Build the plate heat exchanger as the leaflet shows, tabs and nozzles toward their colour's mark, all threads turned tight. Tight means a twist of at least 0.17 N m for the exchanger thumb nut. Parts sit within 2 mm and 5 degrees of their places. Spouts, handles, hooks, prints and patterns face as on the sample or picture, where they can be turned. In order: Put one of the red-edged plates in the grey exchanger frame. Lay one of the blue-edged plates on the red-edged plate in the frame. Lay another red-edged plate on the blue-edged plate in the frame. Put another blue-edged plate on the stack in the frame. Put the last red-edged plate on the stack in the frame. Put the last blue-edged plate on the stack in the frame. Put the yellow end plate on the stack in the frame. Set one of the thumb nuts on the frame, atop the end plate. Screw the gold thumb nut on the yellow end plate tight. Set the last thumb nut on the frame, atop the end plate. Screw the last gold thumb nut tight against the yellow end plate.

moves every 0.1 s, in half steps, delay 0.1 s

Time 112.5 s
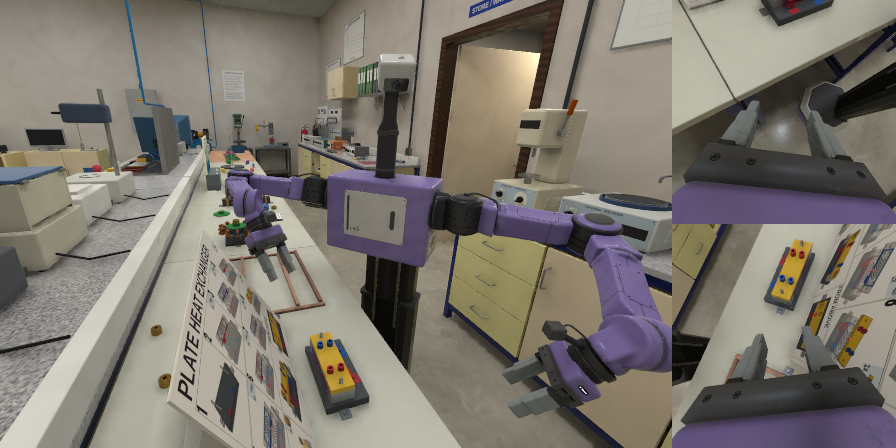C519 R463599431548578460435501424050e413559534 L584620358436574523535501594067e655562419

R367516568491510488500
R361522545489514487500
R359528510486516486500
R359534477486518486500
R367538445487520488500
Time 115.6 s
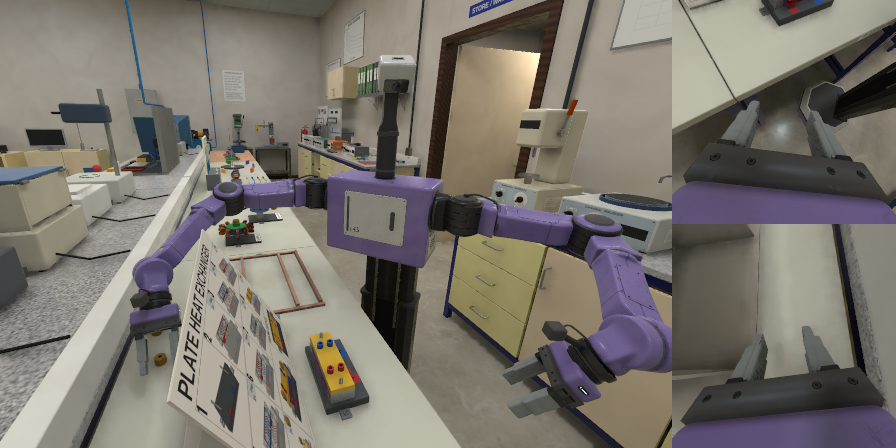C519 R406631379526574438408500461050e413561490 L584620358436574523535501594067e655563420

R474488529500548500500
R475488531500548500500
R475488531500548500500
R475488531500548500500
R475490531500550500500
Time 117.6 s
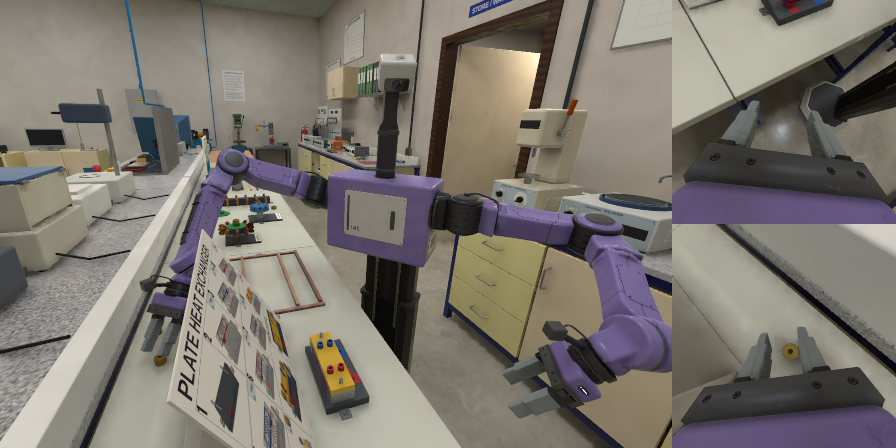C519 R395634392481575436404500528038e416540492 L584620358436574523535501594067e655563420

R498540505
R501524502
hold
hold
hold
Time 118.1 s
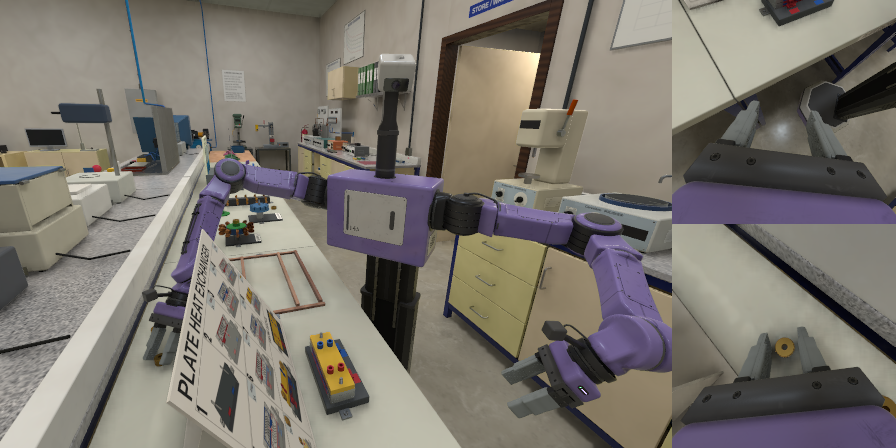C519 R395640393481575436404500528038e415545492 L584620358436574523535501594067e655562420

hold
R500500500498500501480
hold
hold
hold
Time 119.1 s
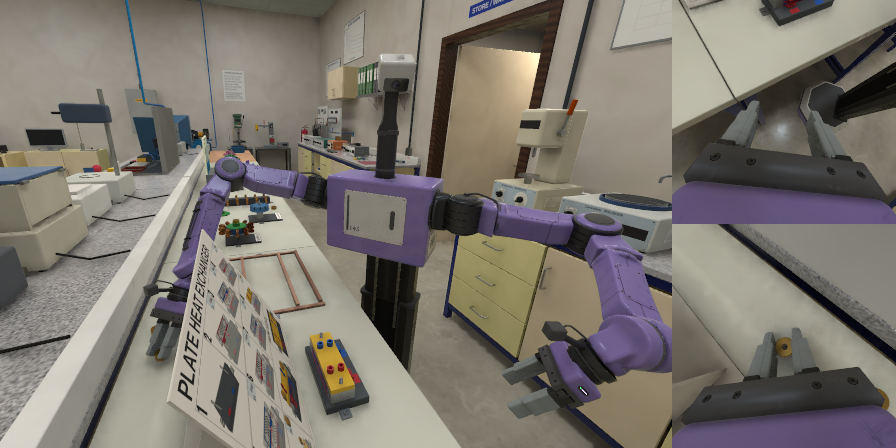C519 R395636396480574436405500530024e414544495 L584620358436574523535501594067e655562420

R521454631497532497500
R532448638502532495500
R544440635509532490500
R559430625518528485500e527584659
R578422612528522479500e529628630
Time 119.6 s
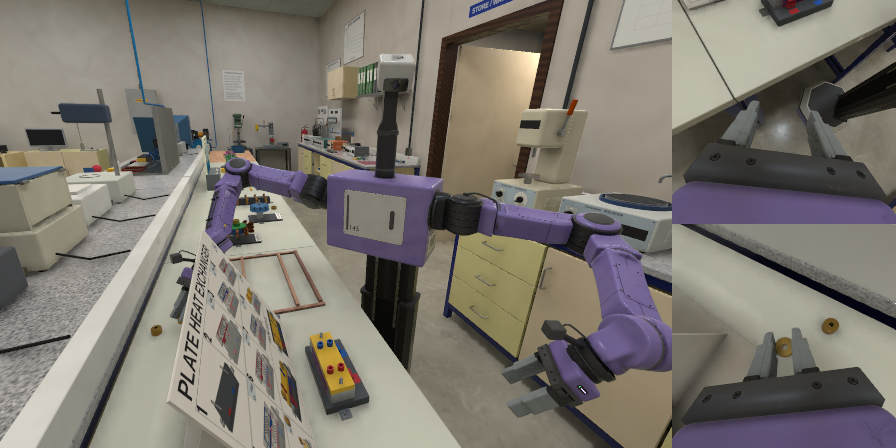C519 R400625423468575442414503551024e413551531 L584620358436574523535501594067e655562419

R594416599535516472500e524618583
R605412589542512470500
R610410579544510469500
R617408563545510471500
R628414540540510475500e486390444
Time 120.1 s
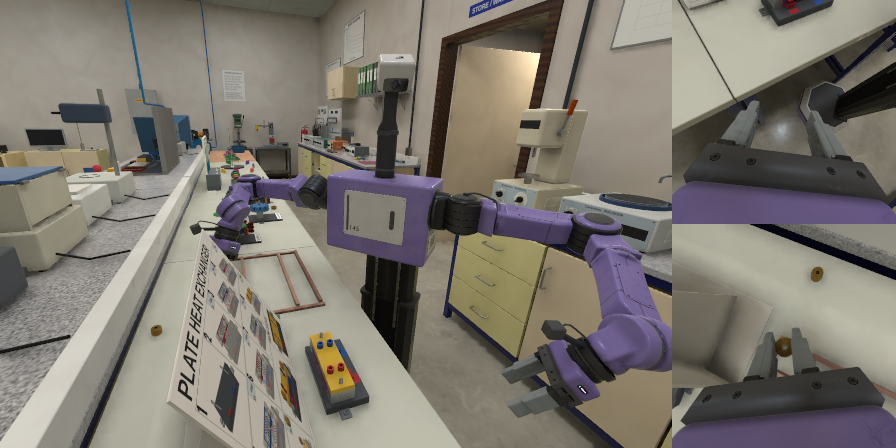C519 R418609439479591465420504560024e416562541 L584620358436574523535501594067e655563419

R637424518535510481500e490360421
R642444492527510488500
R643466466518510498500
R642488445508510505500
R639506432500508511500
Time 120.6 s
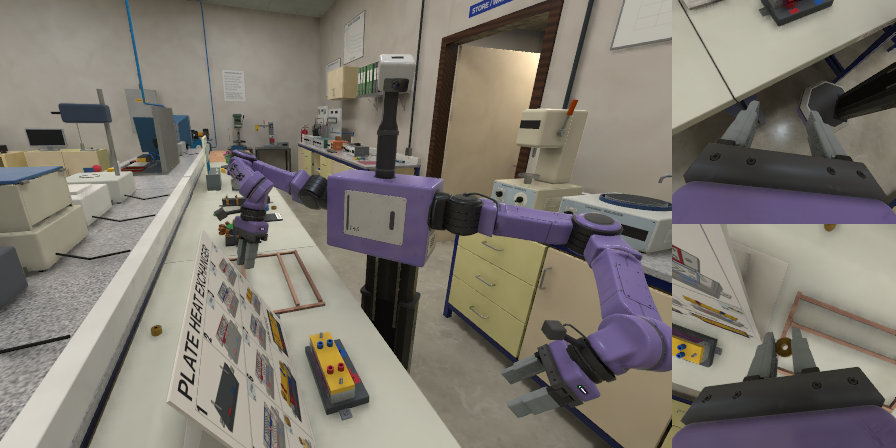C519 R443598438482597482425498566024e416535522 L584620358437574523535501594067e655563420

R638520423493506515500
R635530420487504517500
R634538423482502521500
R635546427476502522500
R637552432470500524500
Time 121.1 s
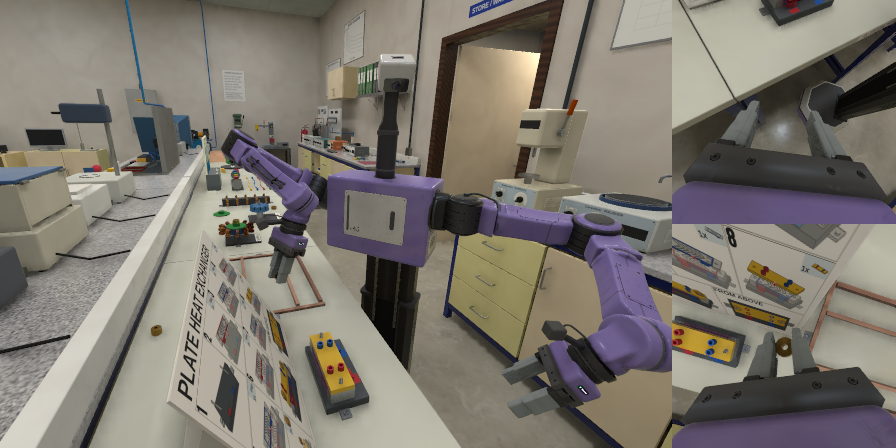C519 R465602425470593478428493569024e424522495 L584620358437574523535501594067e655563420

R639558442466500523500
R638560451463500522500
R633562462462498523500
R613562471466498519500
R583560482474498512500
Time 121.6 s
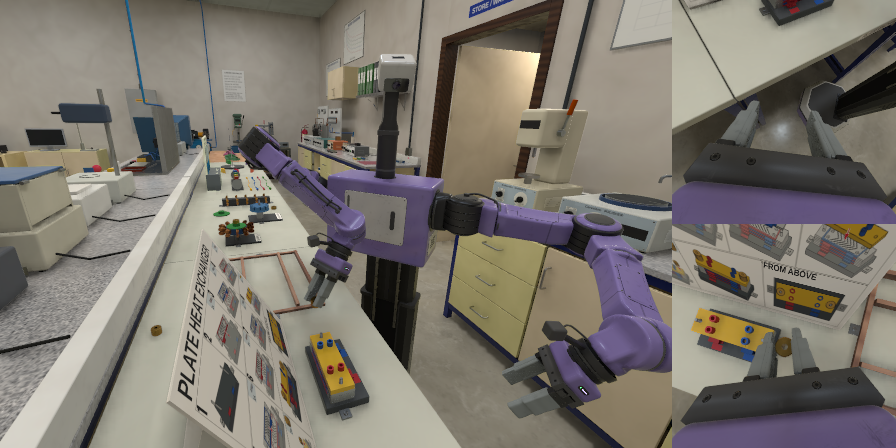C519 R491613414455578458429497570024e453520460 L584620358437574523535501594067e655563420

R550550490485498506500
R524534495
hold
hold
hold
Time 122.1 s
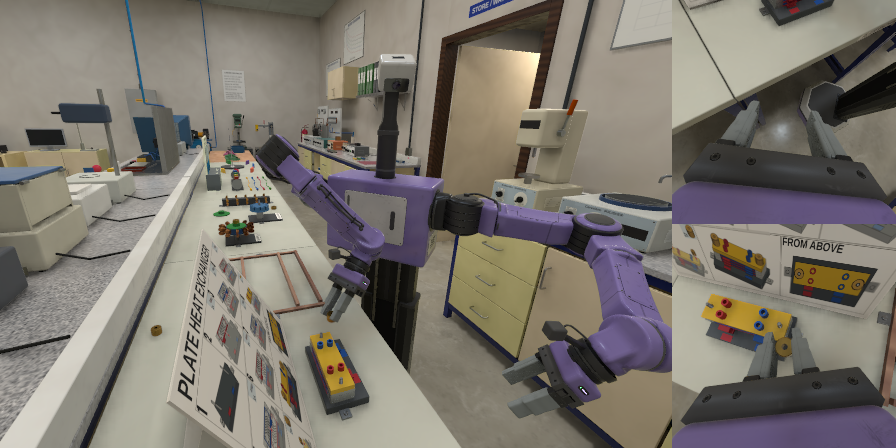C519 R498620412453574452429500570024e462524453 L584620358436574523535501594067e655563420

hold
R491500486
R479500472
R464502456
R460504449
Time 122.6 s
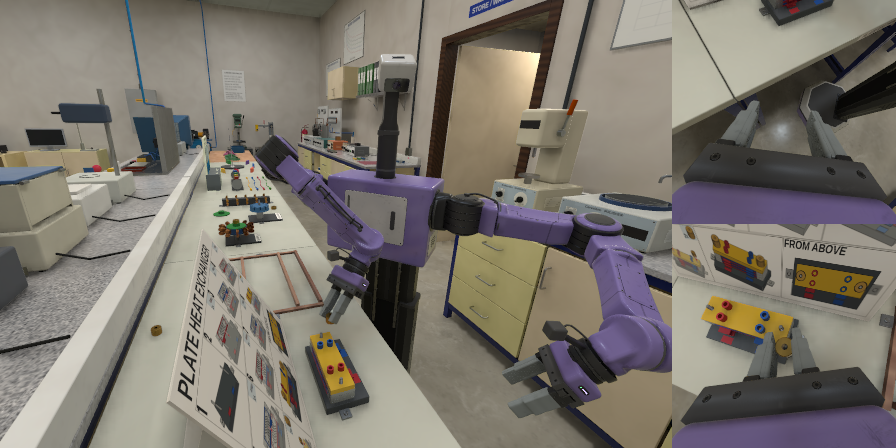C519 R496620409453574452429500570024e460524454 L584620358436574523535501594067e655563420

R467512457
R479518472
R491522486
R496524495
R499518498
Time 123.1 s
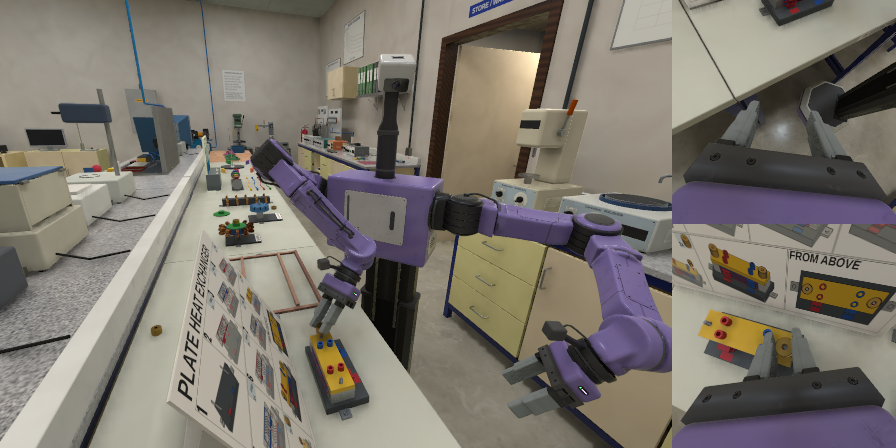C519 R491623404453574452429500570024e458527453 L584620358436574523535501594067e655563420

hold
hold
hold
hold
R501500502500500500510
hold
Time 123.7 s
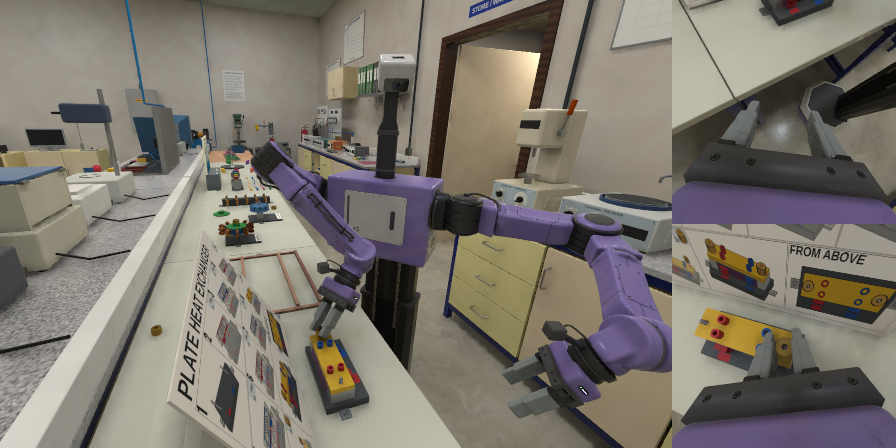C519 R491625403453574452429500570024e458528452 L584620358436574523535501594067e655563420

hold
hold
hold
R500500500506500493500
R501500502514500486500
R501500502523500476500
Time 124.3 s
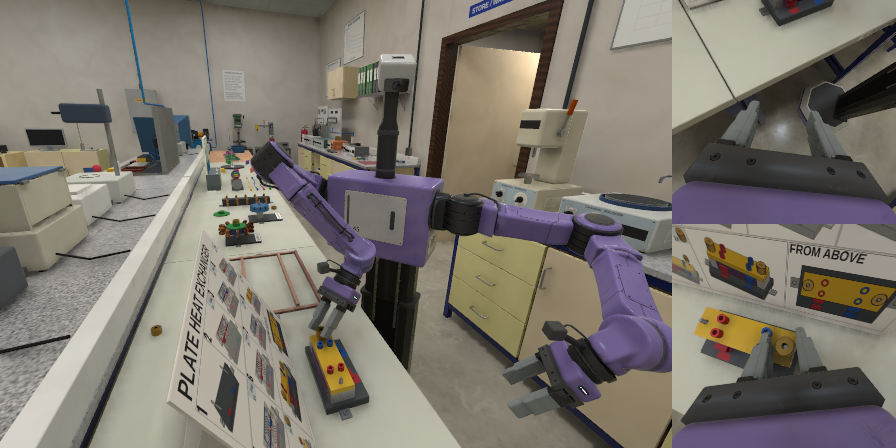C519 R492625404455576454429500570034e457528453 L584620358436574523535501594067e655563420

R501500504531500469500
R503500503536500465500
R504500505537500463500
R504500505537500463500
R507500506539500460500
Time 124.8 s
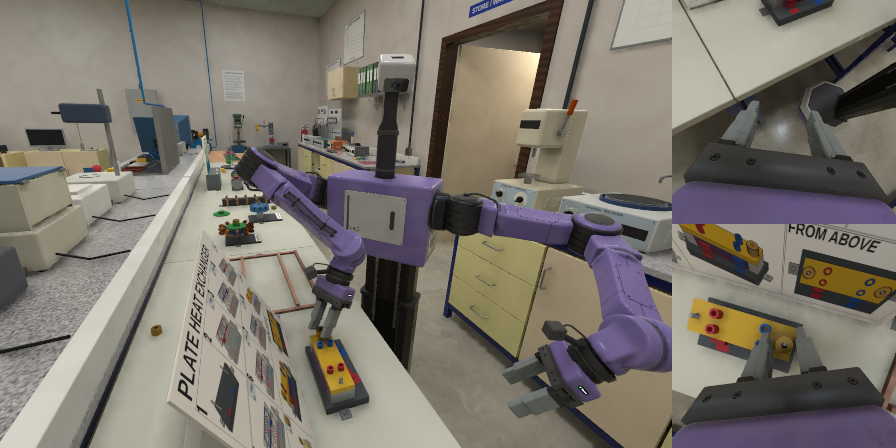C519 R492625404473592473429500570034e444533457 L584620358436574523535501594067e655563420

R505500507539500460500
R505500507537500461500
R504500505532500467500
R503498503528492473500
R503498501520454484500
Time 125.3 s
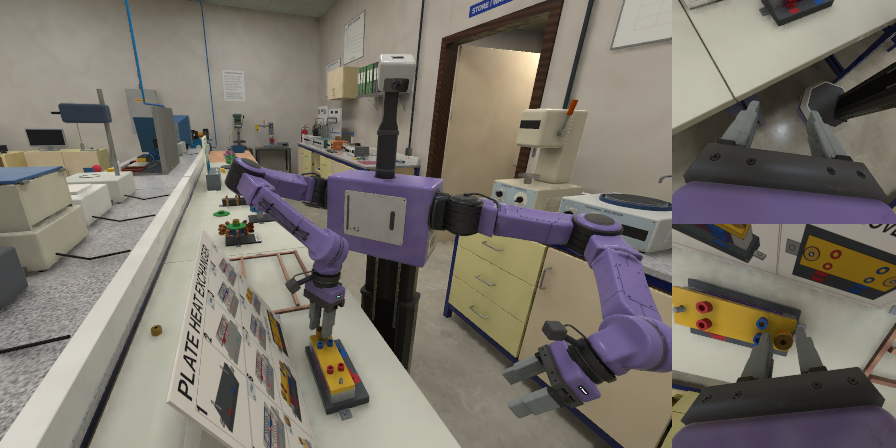C519 R493625405496600496428500570034e436541460 L584620358436574523535501594067e655563420

R503498501512410493500
R501500502504372499500
R501500502502352499500
R500500500500344500500
R500500500500340500500
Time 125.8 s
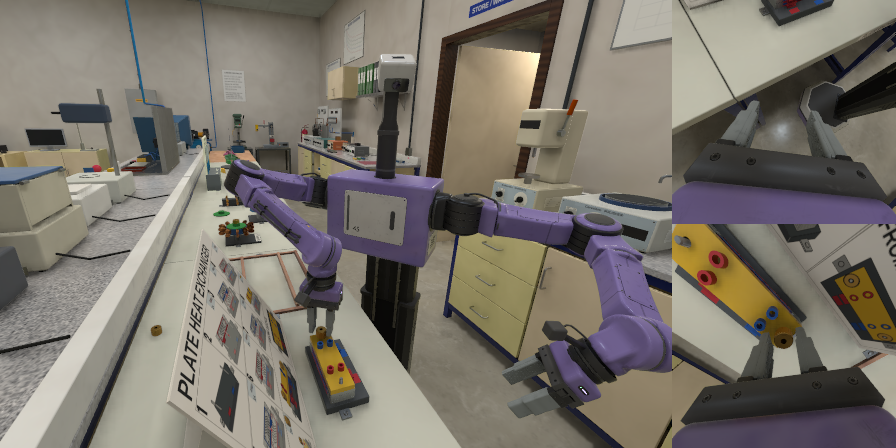C519 R493625406500600500401500513034e436541460 L584620358436574523535501594067e655563420

R500500500500340500500
R500500500500340500500
R500500500500340500500
R500500500500340500500
R498500501500342500500
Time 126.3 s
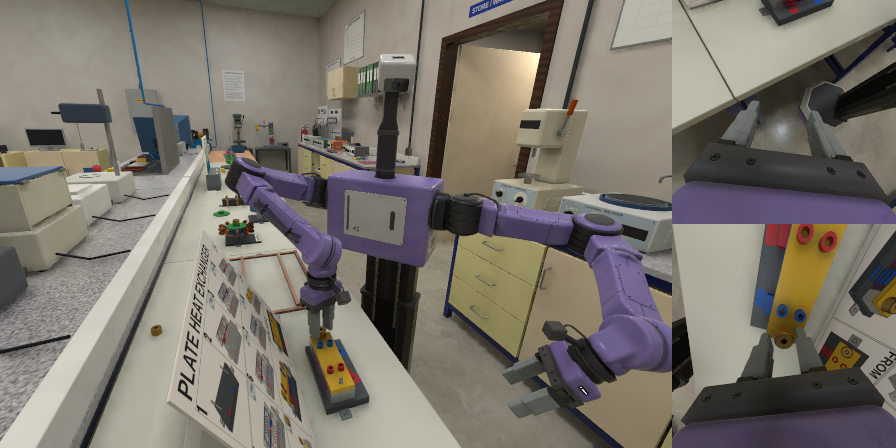C519 R493625405500600500447500415034e437539460 L584620358436574523535501594067e655563420

R498500501500342500500
R500500500500342500500
R500500500500340500500
R500500500500340500500
R500500500500340500500
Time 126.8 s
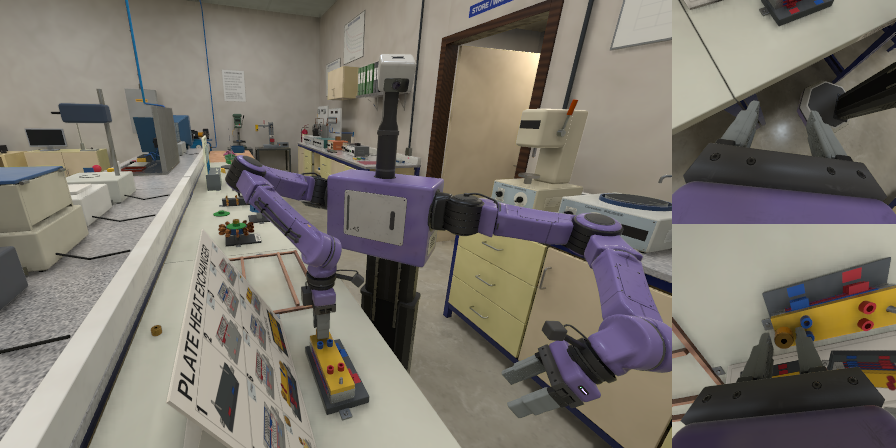C519 R493625405500600500546500411034e438538460 L584620358436574523535501594067e655563420

R501500502500340500500
R501500502500340500500
R500498500500340500500
R500498500501348502500
R500498500501388502500
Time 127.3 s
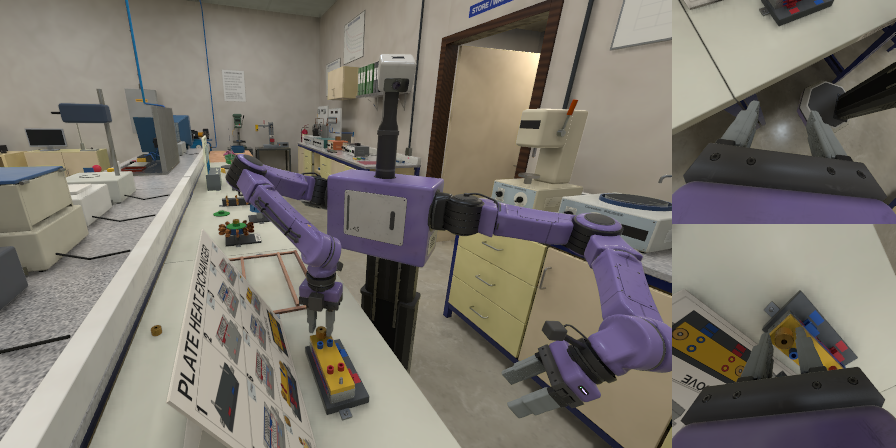C519 R493625405500600500600500495034e438537460 L584620358436574523535501594067e655563420

R500500500501432502500
hold
hold
hold
hold
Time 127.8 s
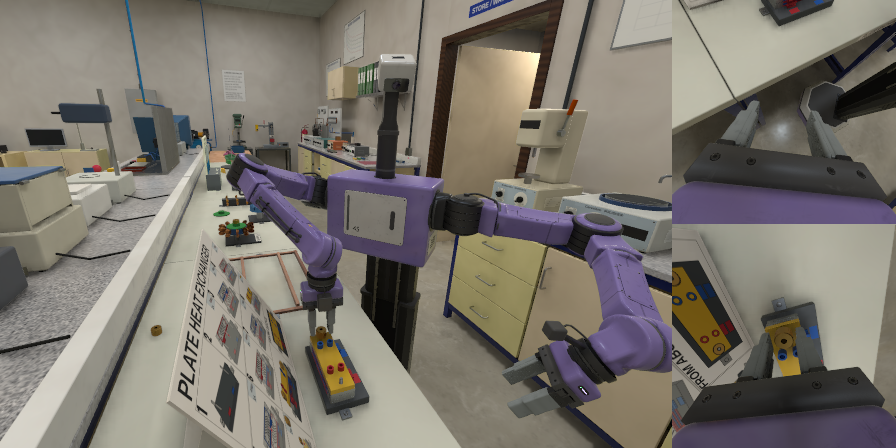C519 R493625405500600500597500524034e439537460 L584620358436574523535501594067e655563420

R498500501500546500485
R498500501499594498500e499496503
R498500501499634498500
R498500501500652500500
R498500501500656500500
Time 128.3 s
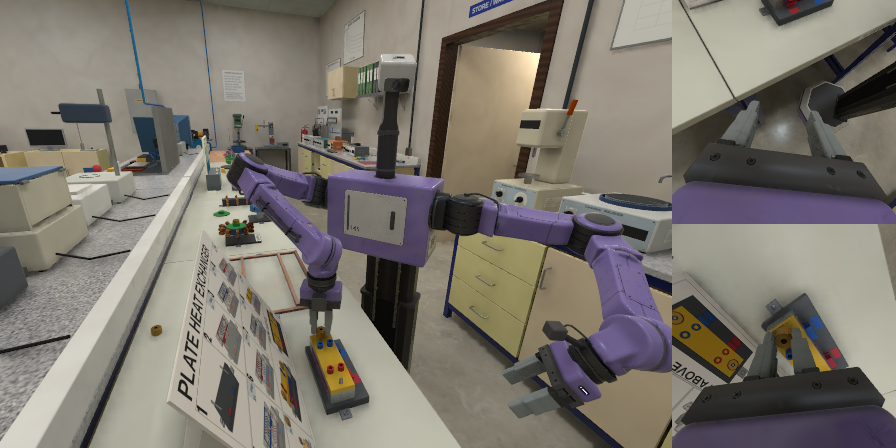C519 R493625405500600500596500470024e439536460 L584620358436574523535501594067e655563420

R498500501500658500500
R500500500500660500500
R500500500500660500500
R500500500500660500500
R500500500498660501500
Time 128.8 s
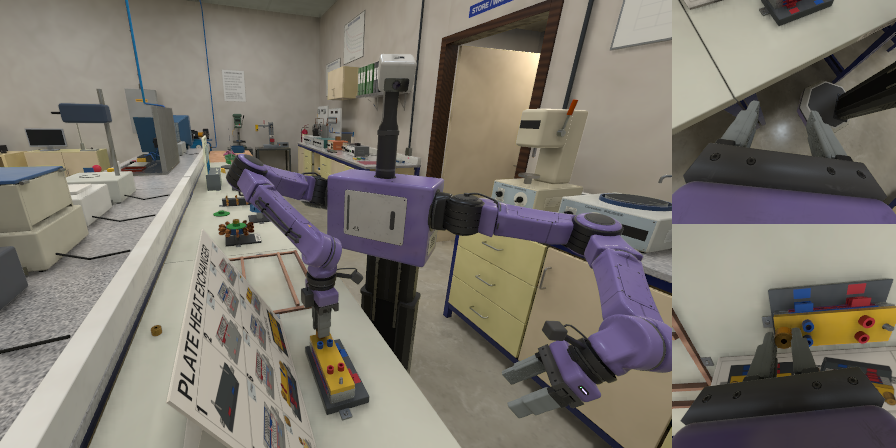C519 R493625405500600500523500403024e438537460 L584620358436574523535501594067e655563420

R498500501498660501500
R498500501498658501500
R498500501500658500500
R498500501500658500500
R498500501500660500500
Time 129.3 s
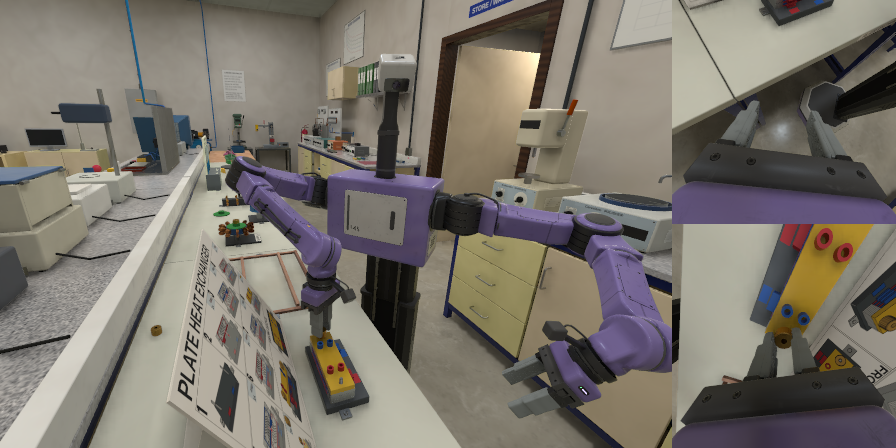C519 R493625405500600500428500431024e437539460 L584620358436574523535501594067e655563420

R498500501500660500500
R498500501501660502500
R498500501501660502500
R498500501501660502500
R498500501501660502500
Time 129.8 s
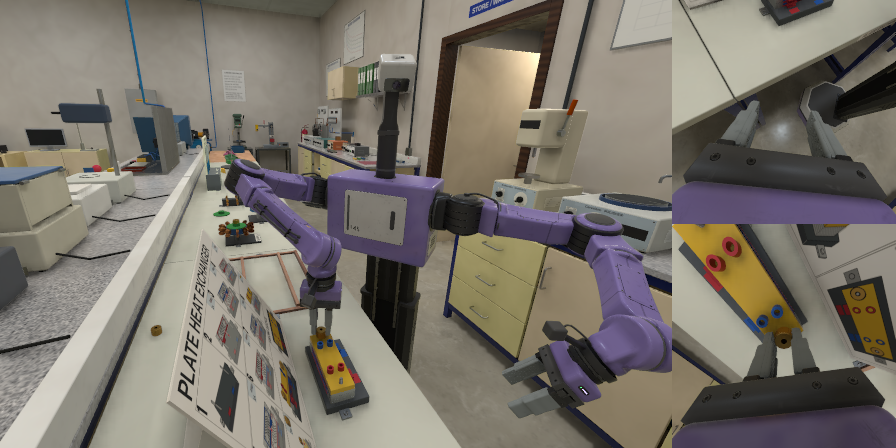C519 R493625405500600500404500527024e436541460 L584620358436574523535501594067e655563420

R498500501501660502500
R498500501500660500500
R498500501500658500500
R498500501500658500500e499506498
R498500501500660500500
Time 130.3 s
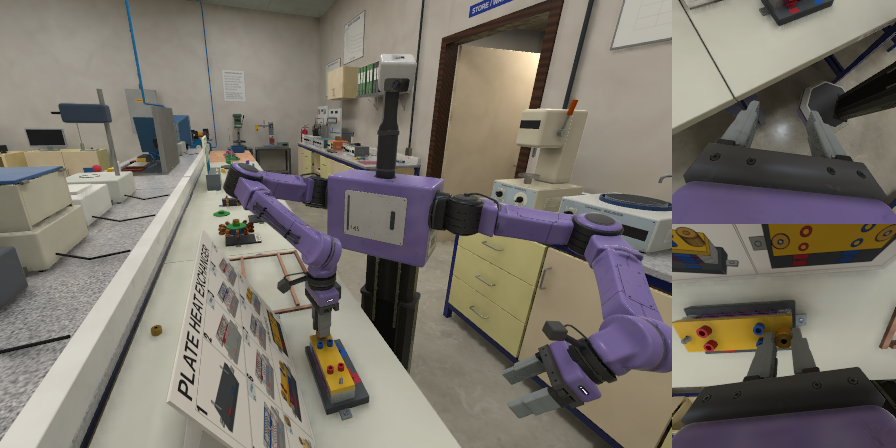C519 R493625405500600500465500594024e435543460 L584620358436574523535501594067e655563420

R498500501502660499500
R498500501502660499500
R498500501502652499500
R498500501500614500500
hold
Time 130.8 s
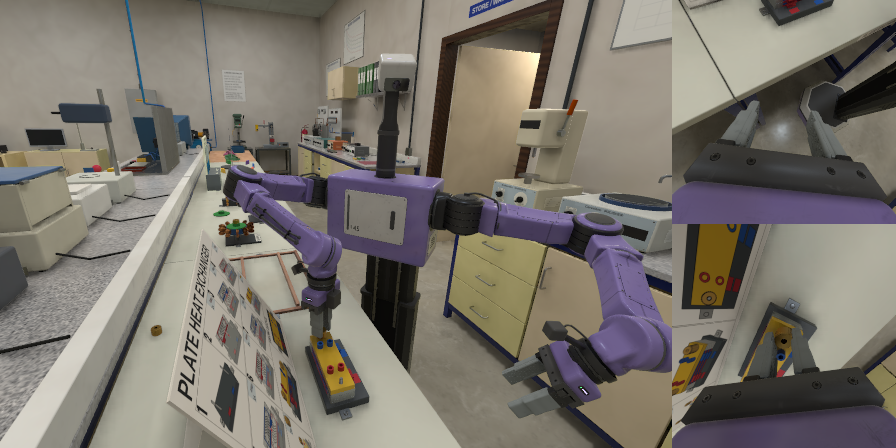C519 R493625405500600500567500574024e434545460 L584620358436574523535501594067e655562419

hold
hold
hold
hold
R498500501502454499510
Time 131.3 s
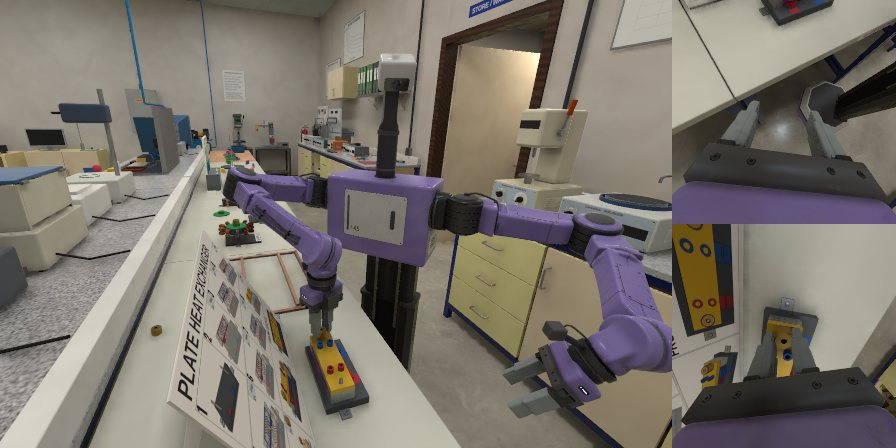C519 R493625405500600500576500565024e434546460 L584620358436574523535501594067e655562419

R498500501502408499509
R498500501500368500500
R500500500500350500500
R500498500500344500500
R500500500500342500500
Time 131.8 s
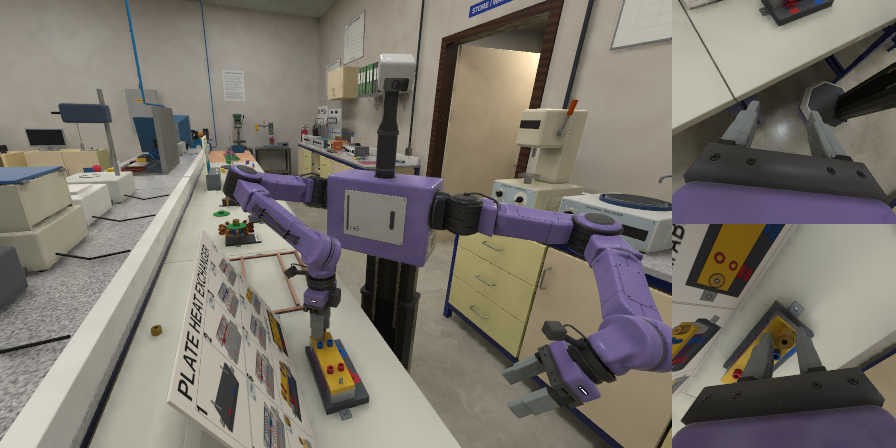C519 R493625405500600500512500599033e435544460 L584620358436574523535501594067e655562419

R500500500500340500500
R500500500500340500500
R500498500500340500500
R501500502500340500500
R500500500500340500500
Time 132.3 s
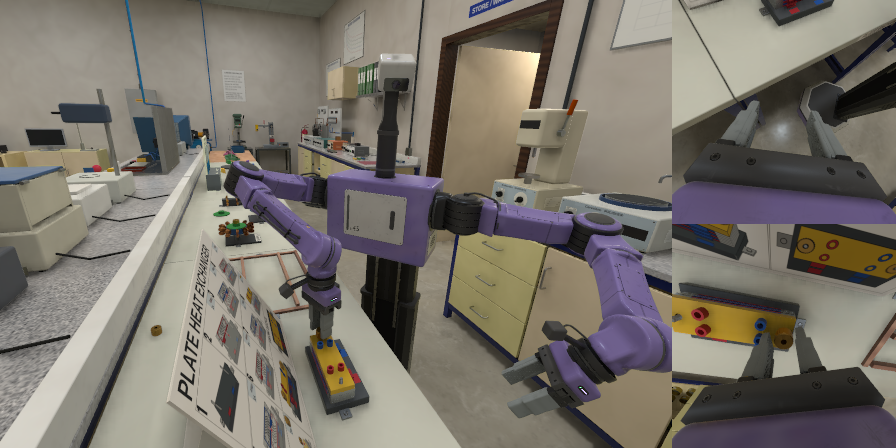C519 R493625405500600500421500561033e436541460 L584620358436574523535501594067e655562419

R500500500500340500500
R500498500500342500500
R500500500500342500500
R500500500500342500500
R500500500500340500500
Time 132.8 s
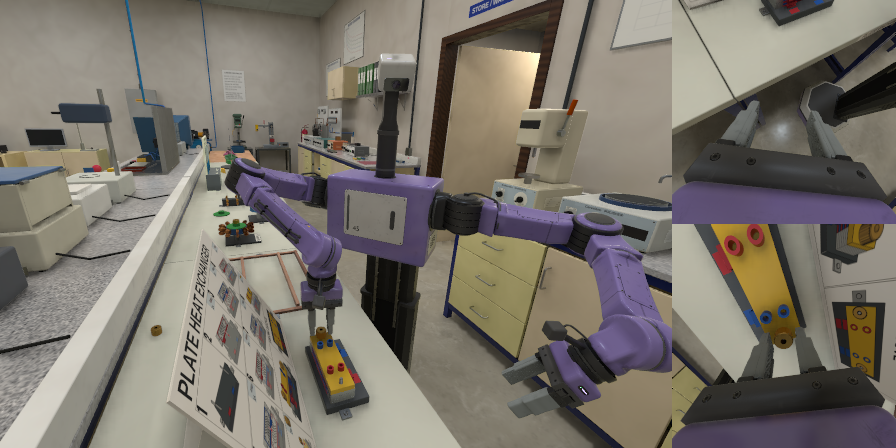C519 R493625405500600500404500472033e437540460 L584620358436574523535501594067e655562419

R500500500500340500500
R500500500500340500500
R500500500500340500500
R500500500500340500500
R499500503500340500500
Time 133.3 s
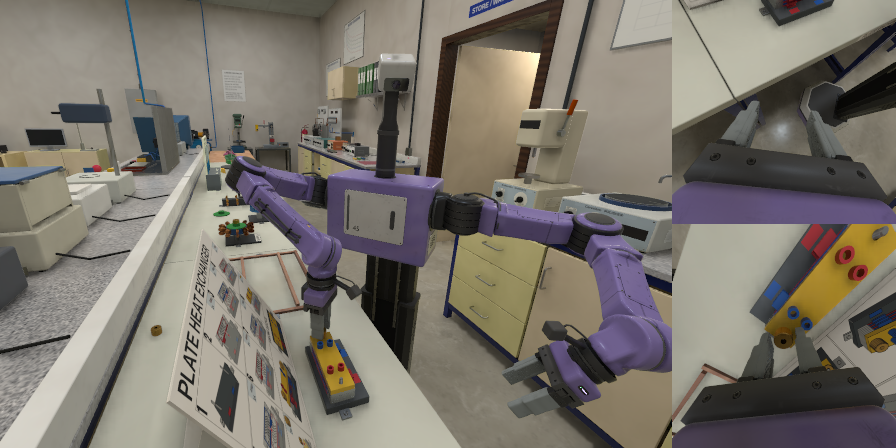C519 R493625405500600500486499401033e438538460 L584620358436574523535501594067e655562419

R499500503502342499500
R499500503502342499500
R500500500502342499500
R500500500500340500500
R500500500500340500500
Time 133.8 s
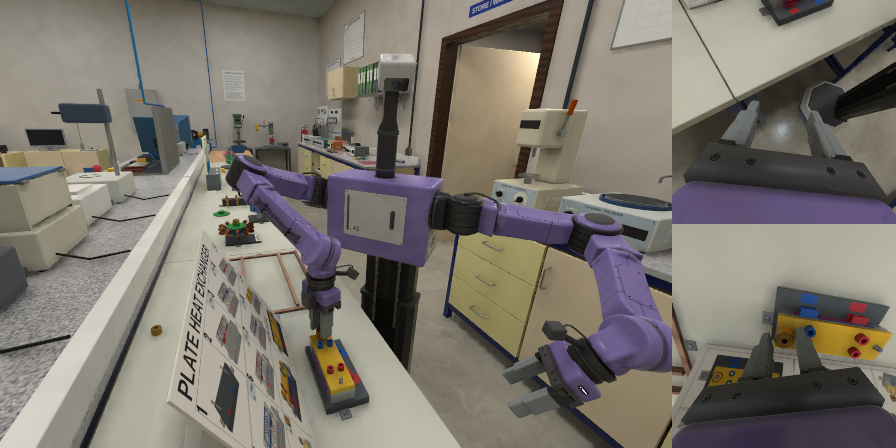C519 R493625405500600500578500437033e438537460 L584620358436574523535501594067e655562419

R500498500500340500500
R500498500500348500500
R500498500500388500500
R500500500500432500500
hold
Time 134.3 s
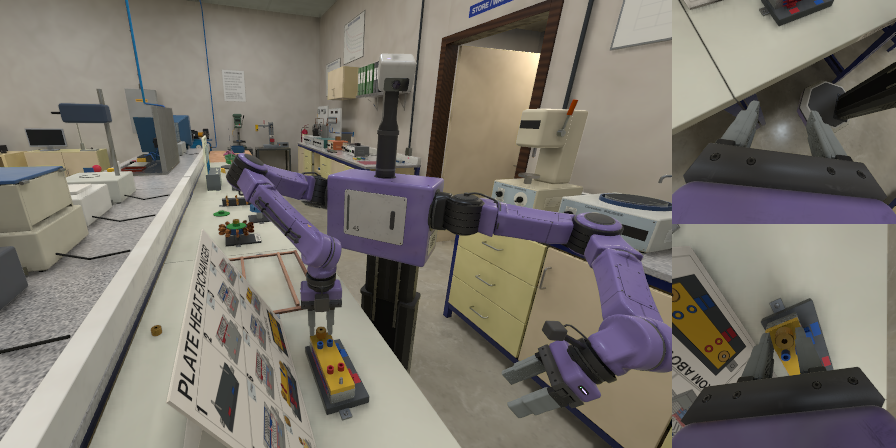C519 R493625405500600500598500520033e439537460 L584620358436574523535501594067e655562419

hold
hold
hold
R500500500500546500486
R500500500500592500500
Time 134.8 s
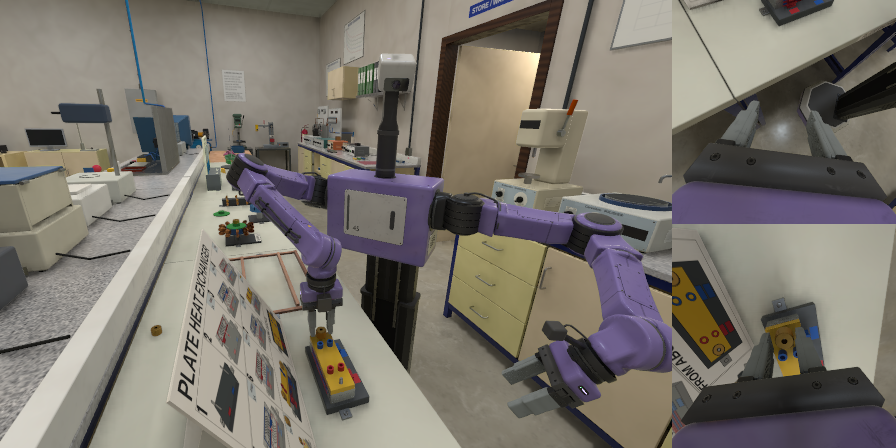C519 R493625405500600500598500521024e439537459 L584620358436574523535501594067e655562419

R498500501500634500500
R498500501500652500500e499498503
R498500501500658500500
R498500501500658500500
R498500501500658500500
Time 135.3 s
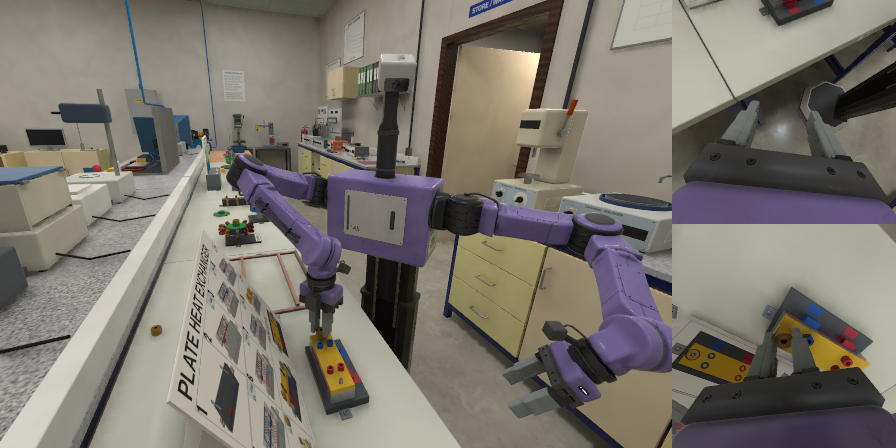C519 R493625405500600500575500434024e438537460 L584620358436574523535501594067e655563420

R498500501500658500500
R498500501500660500500
R498500501500660500500
R498500501500660500500
R498500501500660500500
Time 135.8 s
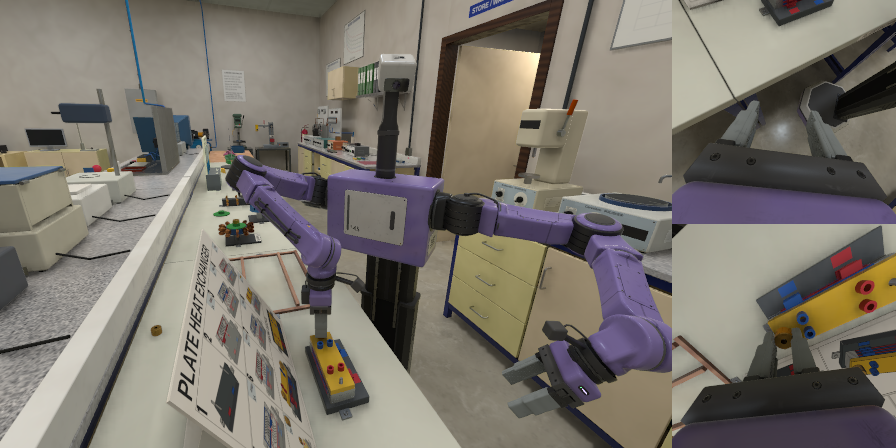C519 R493625405500600500482500402024e438538460 L584620358436574523535501594067e655563420

R498500501500660500500
R498500501500660500500
R498500501500660500500
R498500501500658500500
R498500501500660500500
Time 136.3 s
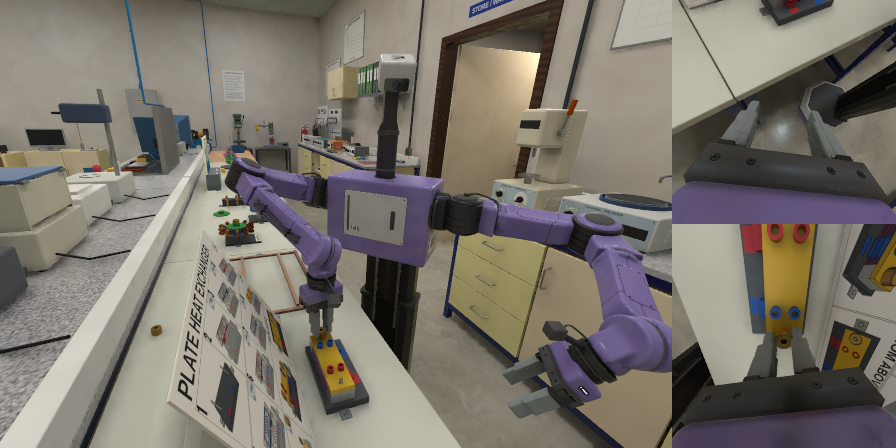C519 R493625405500600500406500466024e437540460 L584620358436574523535501594067e655563420

R498500501500660500500
R498500501500660500500
R498500501500658500500
R498500501500658500500e499506498
R498500501500660500500
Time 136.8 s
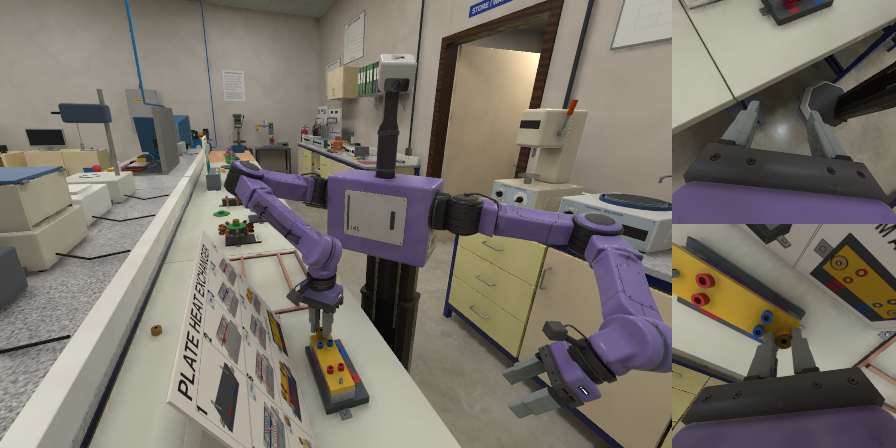C519 R493625405500600500423500564024e436542460 L584620358436574523535501594067e655563420

R498500501500660500500
R498500501500660500500
R498500501500660500500
R498500501500660500500
R498500501500660500500
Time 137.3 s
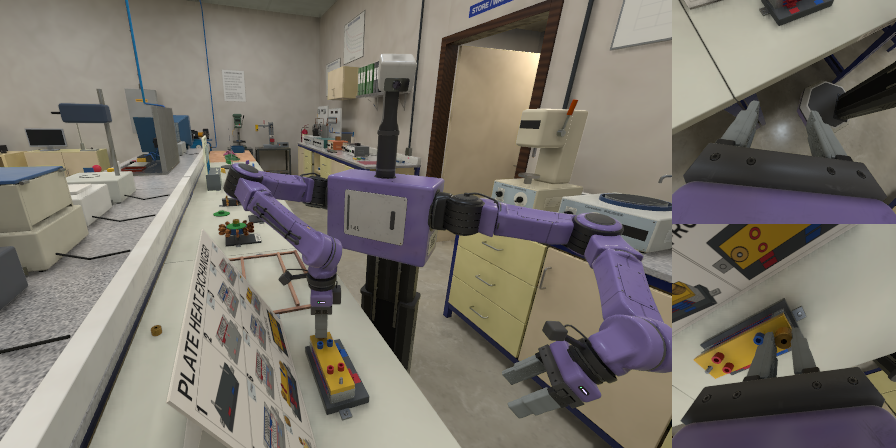C519 R493625405500600500516500599024e435544460 L584620358436574523535501594067e655562419

R498500501500652500500
R498500501500612500500
R498500501500568500500
hold
hold
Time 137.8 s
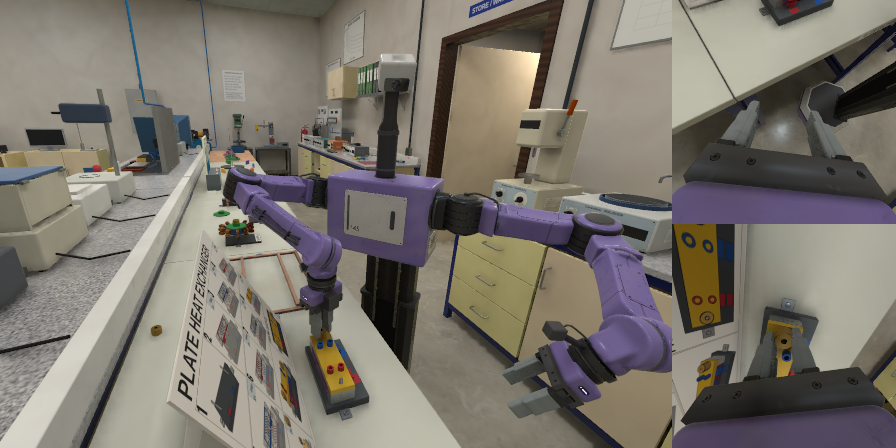C519 R493625405500600500575500566024e434546460 L584620358436574523535501594067e655562419

hold
hold
R498500501500454500510
R498500501500406500509
R500500500500366500500
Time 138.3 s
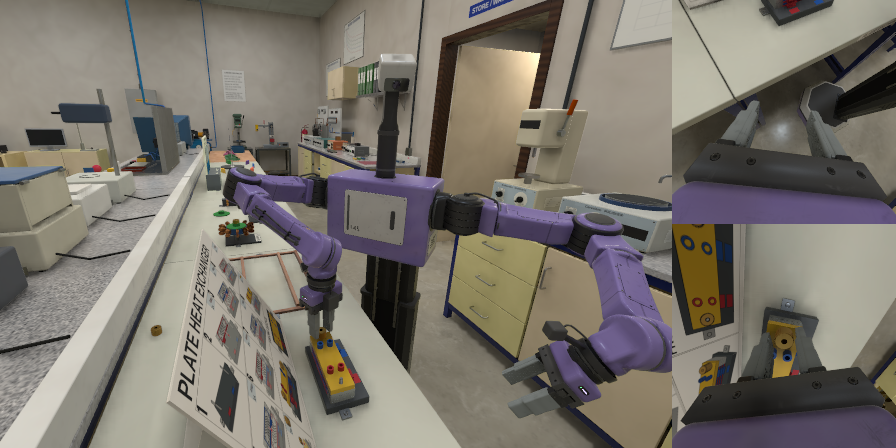C519 R493626405500600500565500576033e434546460 L584620358436574523535501594067e655562419

R500500500500348500500
R502498499500344500500
R500498500500342500500
R500500500500342500500
R500500500500340500500
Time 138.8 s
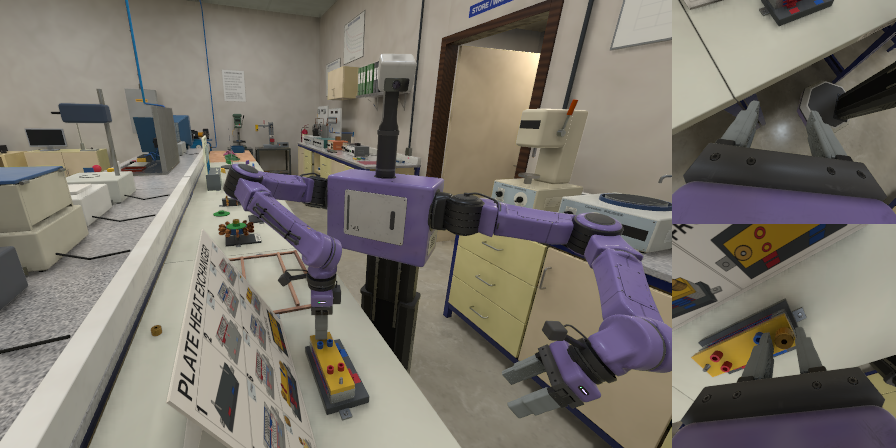C519 R493625405500600500471500596033e435543460 L584620358436574523535501594067e655562419

R500500500500340500500
R500500500500340500500
R500500500500340500500
R500500500500340500500
R500498500500342500500
